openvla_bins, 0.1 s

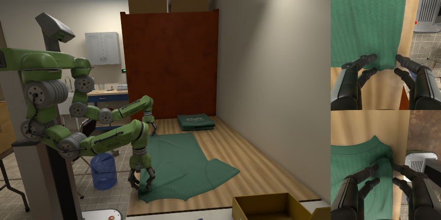R -101 328 764, 4 97 25, -100 6 -4, 29, tips 19 -22 147, 18 22 146, -18 23 147, -18 -23 147. L -124 182 1329, 5 97 25, -100 6 -4, 41, tips 18 29 147, 18 -28 147, -18 -29 146, -18 29 147. Base. Camera 533, -5 -97 -25

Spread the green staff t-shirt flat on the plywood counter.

128 131 129 128 128 128 56 128 128 128 128 128 128 128 128 128 128 128 128 128 130 128 128 128 128 85 128 128 128 128 128 128 128 128 128 128 128 128 128 128 128
